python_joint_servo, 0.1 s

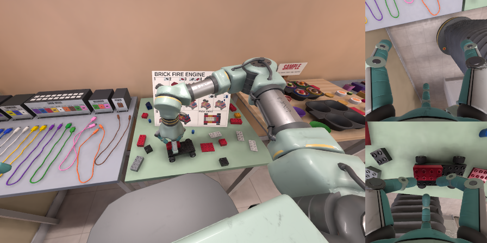R joints 99 27 -101 119 -117 96 6, 408 -78 76, 2 0 -100, -54 -84 -1, 41, tips 0 -29 134, 26 15 134, -23 13 133. L joints 132 74 -92 124 -120 151 -86, 299 368 290, 0 0 -100, 17 -99 0, 142, tips 0 82 147, 71 -41 147, -71 -41 147. Torso joints 269. Base. Head -18 45. Camera 102 -23 527, 67 -22 -71, -31 -95 0
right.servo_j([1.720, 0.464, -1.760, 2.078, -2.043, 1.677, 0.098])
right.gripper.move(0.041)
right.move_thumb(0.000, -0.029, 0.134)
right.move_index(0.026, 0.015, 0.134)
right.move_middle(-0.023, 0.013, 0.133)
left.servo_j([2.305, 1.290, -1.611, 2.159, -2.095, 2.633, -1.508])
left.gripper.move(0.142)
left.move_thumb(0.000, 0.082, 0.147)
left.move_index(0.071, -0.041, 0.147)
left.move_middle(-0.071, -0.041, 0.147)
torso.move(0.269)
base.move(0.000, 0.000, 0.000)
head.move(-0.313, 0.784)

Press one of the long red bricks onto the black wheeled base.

right.servo_j([1.717, 0.465, -1.764, 2.070, -2.045, 1.673, 0.090])
right.gripper.move(0.027)
right.move_thumb(0.000, -0.027, 0.133)
right.move_index(0.018, 0.010, 0.133)
right.move_middle(-0.013, 0.007, 0.133)
